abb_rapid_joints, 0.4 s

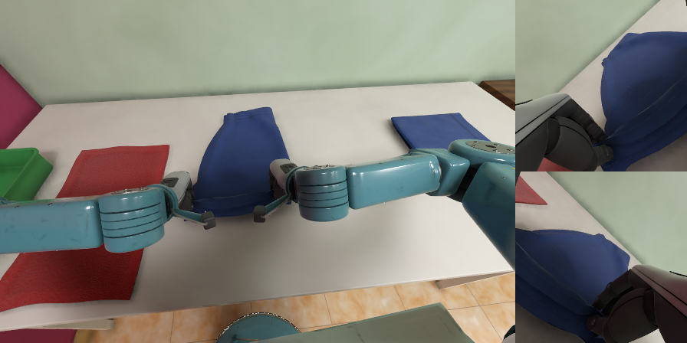R joints 73 38 -84 138 24 -99 91, 425 -106 864, 8 3 -100, 100 -1 8, 1, tips 18 42 122, 22 57 125, 5 58 125. L joints 77 37 -88 136 26 -97 93, 430 101 863, 8 -3 -100, -100 1 -8, 0, tips 13 -42 122, 17 -57 125, 3 -56 124. Torso joints 241. Base. Head -10 52. Camera 170 -13 1288, 61 -11 -79, -17 -99 0
T_ROB_R: MoveAbsJ [72.7,38.2,-84.4,137.9,24.1,-99.5,91.3], vmax, fine, tool0;
T_ROB_R: g_MoveTo 0.6;
T_ROB_R: Set_thumb [17.6,41.9,122.1];
T_ROB_R: Set_index [22.2,57.4,124.9];
T_ROB_R: Set_middle [4.8,57.7,124.7];
T_ROB_L: MoveAbsJ [76.7,37.5,-88.2,136.5,25.6,-97.3,93.3], vmax, fine, tool0;
T_ROB_L: g_MoveTo 0.0;
T_ROB_L: Set_thumb [13.3,-42.0,122.4];
T_ROB_L: Set_index [16.5,-56.6,124.8];
T_ROB_L: Set_middle [3.4,-56.4,124.4];
Set_torso [241.3];
Set_base [0.0,0.0,0.0];
Set_head [-9.9,51.9];

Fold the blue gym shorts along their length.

T_ROB_R: MoveAbsJ [73.3,38.1,-83.6,137.5,25.1,-99.4,90.8], vmax, fine, tool0;
T_ROB_R: g_MoveTo 0.0;
T_ROB_R: Set_thumb [19.4,67.9,109.0];
T_ROB_R: Set_index [19.9,37.4,115.7];
T_ROB_R: Set_middle [5.0,47.0,119.6];
T_ROB_L: MoveAbsJ [78.4,37.6,-88.6,136.1,27.1,-96.6,93.6], vmax, fine, tool0;
T_ROB_L: Set_thumb [19.1,-69.1,108.4];
T_ROB_L: Set_index [19.9,-36.6,116.0];
T_ROB_L: Set_middle [4.5,-47.9,120.3];
Set_base [0.1,-0.1,0.0];
